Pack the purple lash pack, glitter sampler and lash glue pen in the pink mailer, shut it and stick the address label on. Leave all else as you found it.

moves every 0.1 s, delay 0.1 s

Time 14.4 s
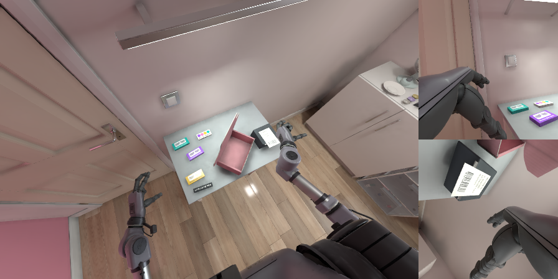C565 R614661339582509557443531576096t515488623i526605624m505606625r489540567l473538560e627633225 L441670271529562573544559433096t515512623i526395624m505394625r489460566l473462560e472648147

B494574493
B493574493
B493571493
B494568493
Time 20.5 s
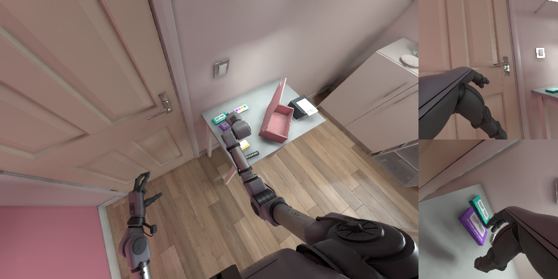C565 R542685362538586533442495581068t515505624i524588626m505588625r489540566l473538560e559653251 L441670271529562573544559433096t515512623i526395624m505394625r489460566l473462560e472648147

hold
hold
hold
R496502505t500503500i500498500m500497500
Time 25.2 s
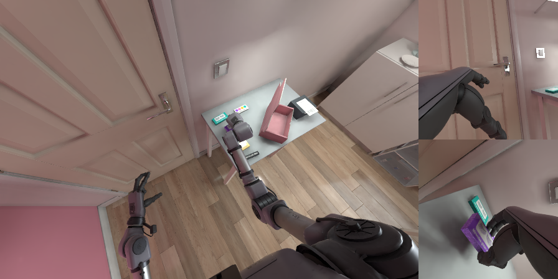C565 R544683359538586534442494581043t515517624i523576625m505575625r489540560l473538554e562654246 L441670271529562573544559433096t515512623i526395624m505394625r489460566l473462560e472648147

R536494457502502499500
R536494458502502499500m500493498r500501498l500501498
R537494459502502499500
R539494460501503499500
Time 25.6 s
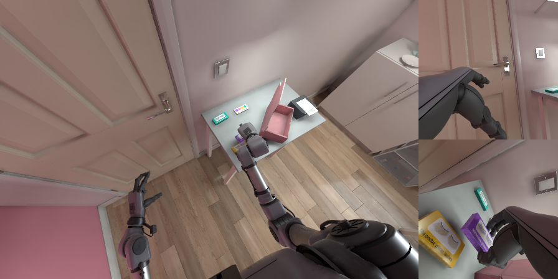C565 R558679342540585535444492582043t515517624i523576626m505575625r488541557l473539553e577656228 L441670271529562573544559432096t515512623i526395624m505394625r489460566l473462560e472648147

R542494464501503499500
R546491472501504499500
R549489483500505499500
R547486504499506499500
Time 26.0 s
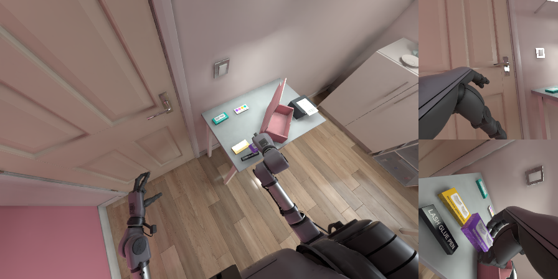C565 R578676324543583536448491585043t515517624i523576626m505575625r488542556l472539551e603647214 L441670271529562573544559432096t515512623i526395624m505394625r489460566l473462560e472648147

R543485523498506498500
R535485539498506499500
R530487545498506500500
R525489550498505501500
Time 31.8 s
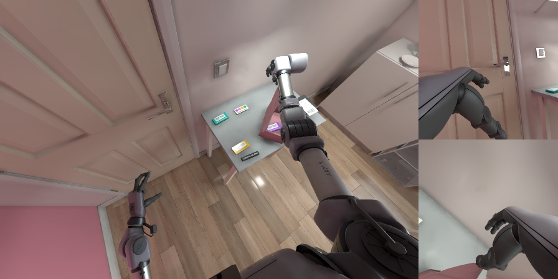C565 R597646413532593517461496592058t514510624i524583625m505583625r489540566l473538559e579610304 L441670271529562573544560433096t515512623i526395624m505394625r489460566l473462560e472648147

R455532484502497496500
R457534481502497496500
R460533479502498497500
R461534477503498497500
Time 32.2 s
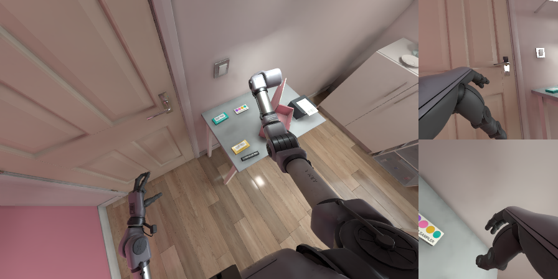C565 R576660407537590522456496590058t514510624i524583625m505583625r489540566l473538559e571623296 L441670271529562573544559432096t515512623i526395624m505394625r489460566l473462560e472648147

R463536476503497496500
R466538477502497496500
R476537484502498498500
R488534491502498499500
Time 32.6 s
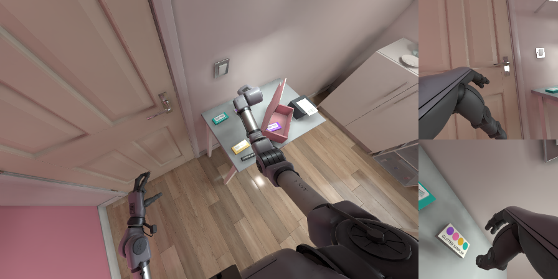C565 R562673399541588526453495588058t514510624i524583625m505583625r489540566l473538559e563634285 L441670271529562573544559432096t515512623i526395624m505394625r489460566l473462560e472648147

R500528498501499499500
R506520502
R506511504
hold
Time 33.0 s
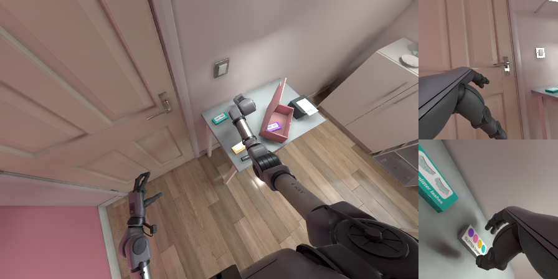C565 R558686396542586528452495587058t514510624i524583625m505583625r489540566l473538559e561636283 L441670271529562573544559432096t515512623i526395624m505394625r489460566l473462560e472648147

R500500500
hold
R500501500t501499500i500501500m500501500
R502505501
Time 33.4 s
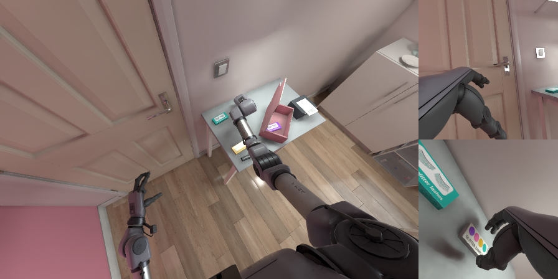C565 R559687397542586529452494587058t514510624i524583625m505583625r489540566l473538559e561636283 L441670271529562573544559432096t515512623i526395624m505394625r489460566l473462560e472648147

R505508503m500501500
R506510503m500501500
R506510503
R505510503
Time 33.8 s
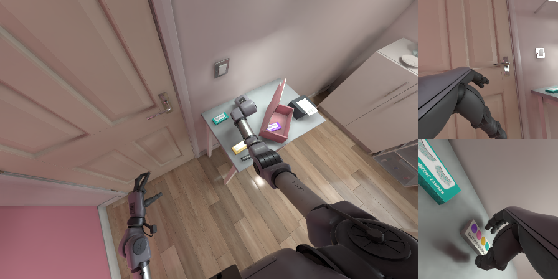C565 R561691398542586528452495587060t515510624i524584625m505584625r489540566l473538559e561635285 L441670271529562573544559433096t515512623i526395624m505394625r489460566l473462560e472648147

R505509503
hold
R501502500
hold
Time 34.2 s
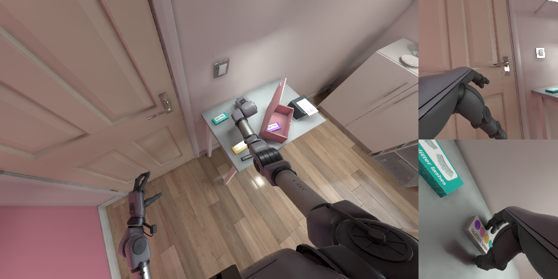C565 R562694399542586529452494587060t515510624i524584625m505584625r489540566l473538559e561633287 L441670271529562573544559433096t515512623i526395624m505394625r489460566l473462560e472648147

hold
Rt500502500i500498500m500498500
Rt500506500i500495500m500495500
Rt500509500i499492500m500492500
Rt500511500i499489500m500490500
Rt500511500i499488500m500489500
Rt500501500i500499500m500499500
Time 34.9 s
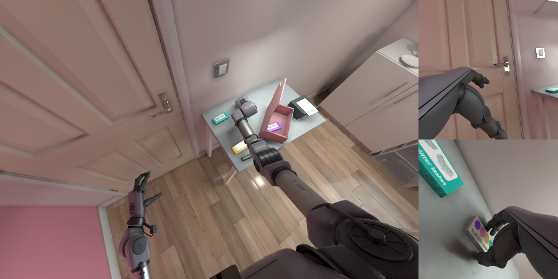C565 R562694399542586529452494587044t515518624i523577626m505576625r489540566l473538559e561633287 L441670271529562573544559433096t515512623i526395624m505394625r489460566l473462560e472648147

Rt500504499i500498499m500498499r500500499l500500499
Rt500509498i500496499m500497498r500500497l500500497
R500499500
R500490500t500507499m500496499r500500497
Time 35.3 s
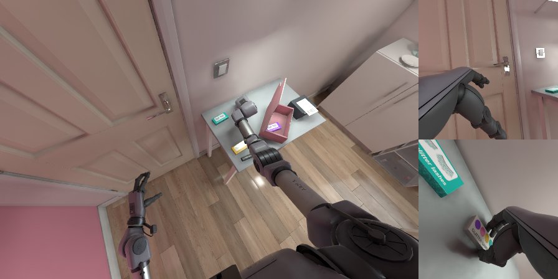C565 R562694398542586529452494587036t515522624i523573625m505572625r489540564l473538557e561633287 L441670271529562573544559433096t515512623i526395624m505394625r489460566l473462560e472648147

R502478501t501506499i500495499r500500497l500500498
R508466506t501506499i499494499m500497500l500500498
R515460511499501500500r500500497l500500498
R523457516499502501500t501507499r500501497l500501498
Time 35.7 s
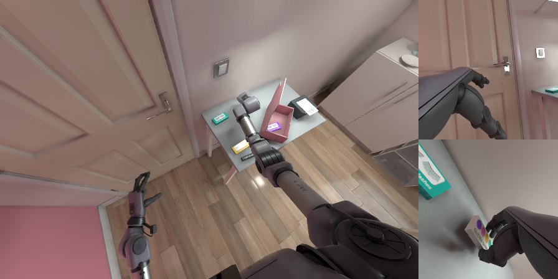C565 R564684400542586528452494587035t515522624i523573625m505571624r489540561l473538555e563634286 L441670271529562573544559432096t515512623i526395624m505394625r489460566l473462560e472648147

R529456518499502501500
R532459518499502501500m500498500r500501498l500501498
R533459518499503502500
R535460518499503502500
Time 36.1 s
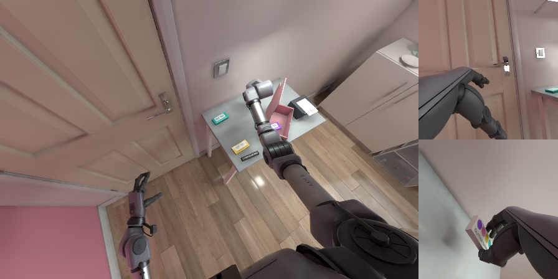C565 R576666407541587526454495589035t515522624i523573625m505570625r488541557l473539553e570628292 L441670271529562573544559433096t515512623i526395624m505394625r489460566l473462560e472648147

R537461517499502502500r500501499l500501499
R539462514499502502500
R541462511499503502500
R543466505
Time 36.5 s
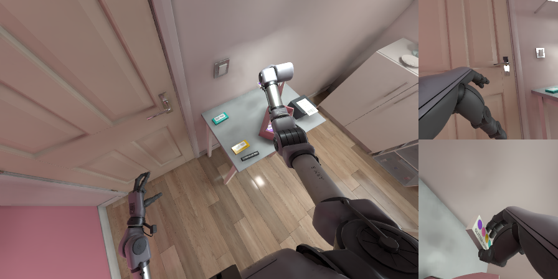C565 R592650413539589523458495590035t515522624i523573625m505570625r488542556l472540551e577616300 L441670271529562573544559433096t515512623i526395624m505394625r489460566l473462560e472648147

R546470499500502501500
R548479489500503502500
R546489479501503502500
R538501466501502500500
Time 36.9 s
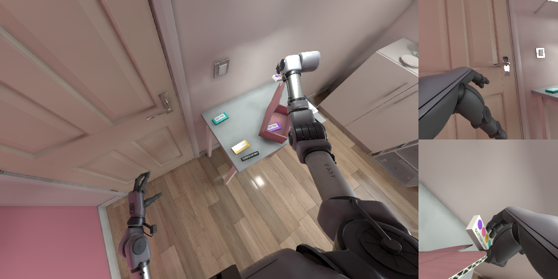C565 R611639411538590522461494592035t515522624i523573625m505570625r488542556l472540551e588610302 L441670271529562573544559433096t515512623i526395624m505394625r489460566l473462560e472648147

R527511457500502499500
R514519453500502498500t502508499r500501499
R503524452t502509498i499493499m500497499
R492529452500500498500t502511498
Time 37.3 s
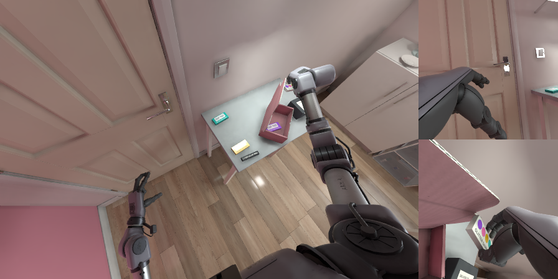C565 R621644393540589522464494593035t515522624i523573625m505570625r488543556l472540551e609620285 L441670271529562573544559432096t515512623i526395624m505394625r489460566l473462560e472648147

R487530454500500498500
R482532456500500498500t501511498
R481531459500500498500i499492498
R479533460
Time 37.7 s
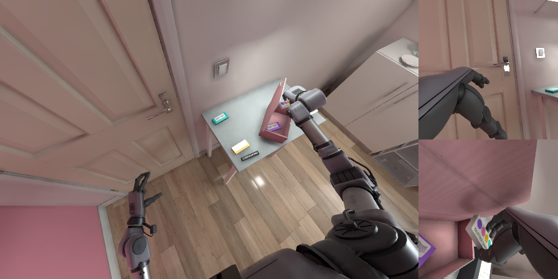C565 R615656375544587522463495593034t516523624i523573626m505570625r488543555l472540551e624624266 L441670271529562573544559432096t515512623i526395624m505394625r489460566l473462560e472648147

R480532464501500499500
R486528477
R492524488
R497513496t500507499i500494499m500498500
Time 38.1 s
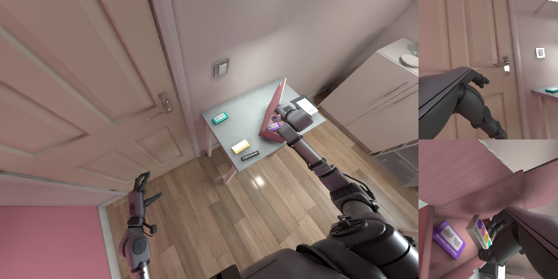C565 R608669362545586523463494593034t516523624i523573625m505570625r488543555l472540551e624630253 L441670271529562573544559432096t515512623i526395624m505394625r489460566l473462560e472648147

hold
R501500500
hold
hold
hold
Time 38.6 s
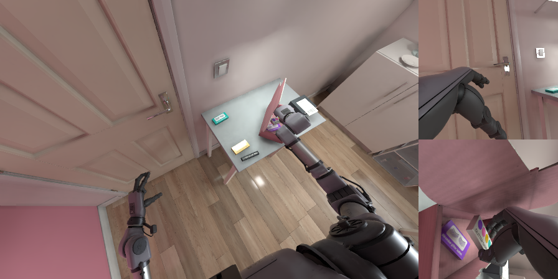C565 R608671361545586523463494593035t515522624i523573625m505570625r488543555l472540551e623632252 L441670271529562573544559433096t515512623i526395624m505394625r489460566l473462560e472648147

R501500501
hold
hold
hold
R500511500
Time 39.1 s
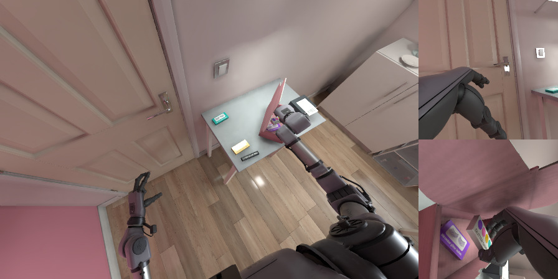C565 R608671362545586523463494593035t515522624i523573625m505570625r488543555l472540551e623632252 L441670271529562573544559433096t515512623i526395624m505394625r489460566l473462560e472648147

R500524500
R500535499
R500537499
R500531500
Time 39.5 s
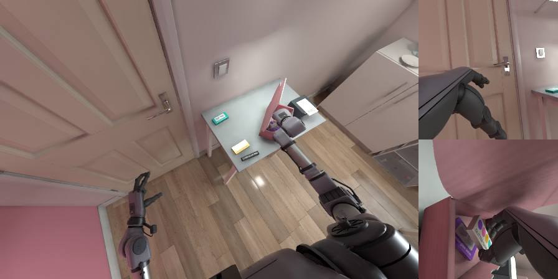C565 R608679362545587523463495593035t515522624i523573625m505570625r488543555l472540551e618636251 L441670271529562573544559433096t515512623i526395624m505394625r489460566l473462560e472648147

R499521501
R500510500
Rt502508498
hold
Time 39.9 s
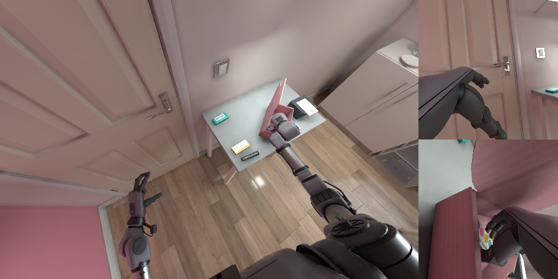C565 R608689362545586523463494593035t515522624i523573625m505570625r488543555l472540551e612641250 L441670271529562573544559433096t515512623i526395624m505394625r489460566l473462560e472648147

Rt502510498m500498499
Rt501508499i500495499
Rt500503500i500498500m500499500
R500501500t500499500i500501500m500500501
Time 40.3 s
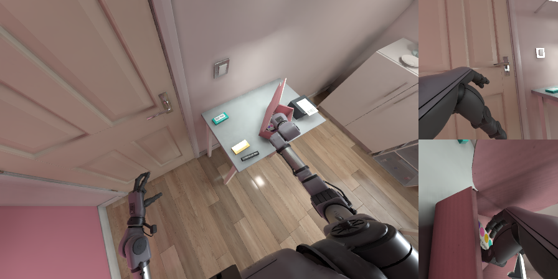C565 R608689362545586523463494593035t515522624i523573625m505570625r488543555l472540551e613640250 L441670271529562573544559433096t515512623i526395624m505394625r489460566l473462560e472648147

Rm500501500
Rt500499500i500501500
Rt500499500i500501500m500502500
Rt500497500i500503500m500505501
Rt500495500i500505500m500510501r500499503l500499502
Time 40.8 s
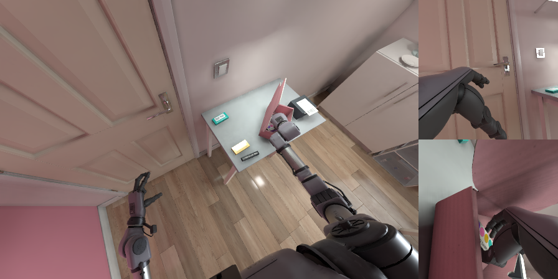C565 R608689362545586523463494593038t515520624i523574625m505571624r488543555l472540551e612640250 L441670271529562573544559433096t515512623i526395624m505394625r489460566l473462560e472648147

Ri500504500m500510501r500497506l500499504
Ri500502500m500504500r500498507l500499504
R500498500r500498506l500499505
R500488500m500498500r500500505l500499504
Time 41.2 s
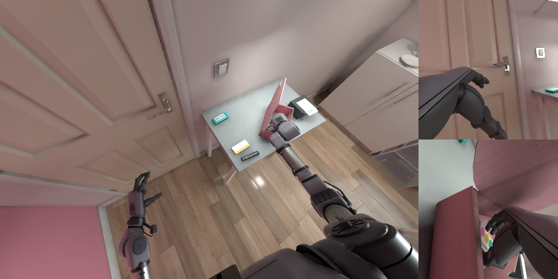C565 R608689362545586523463494593049t515516624i523579625m505581625r489541561l473539555e612641250 L441670271529562573544559433096t515512623i526395624m505394625r489460566l473462560e472648147

R500476500r500500503l500499503
R501466500
R500462498r500500501l500500501
R498466488
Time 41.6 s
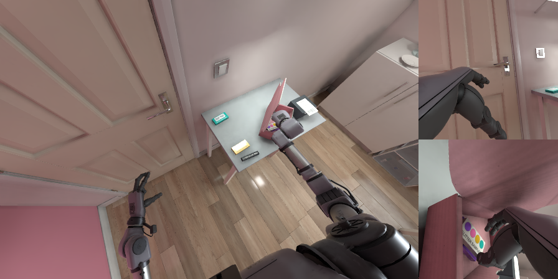C565 R608680362545586523463494593049t515515624i523579625m505579625r489540565l473538559e617637250 L441670271529562573544559432096t515512623i526395624m505394625r489460566l473462560e472648147

R495474474500500501500
R489486459500501502500
R483496450
R477503446499501502500
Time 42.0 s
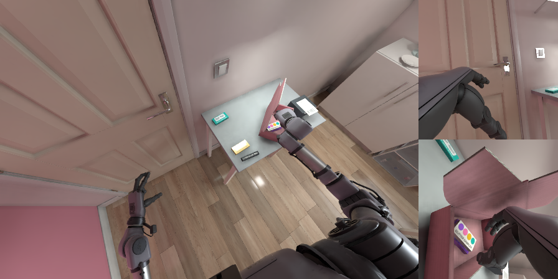C565 R606669352544587523464494593049t515515624i523579625m505579625r489540566l473538559e630627246 L441670271529562573544559432096t515512623i526395624m505394625r489460566l473462560e472648147

R475506447499500503500
R472508450499500504500
R469508453499500505500
R462510460498499505500
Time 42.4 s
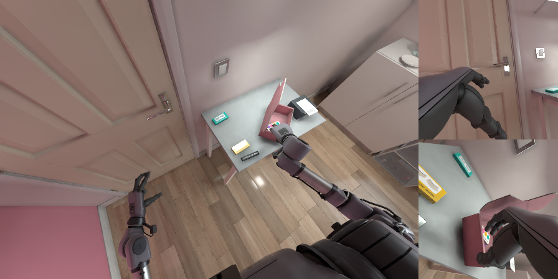C565 R595671330541588523464493593049t515515624i523579625m505579625r489540566l473538559e632627231 L441670271529562573544559432096t515512623i526395624m505394625r489460566l473462560e472648147

R456511467498499505500
R450513477497498505500
R450515486496498505500
R463519494496498504500
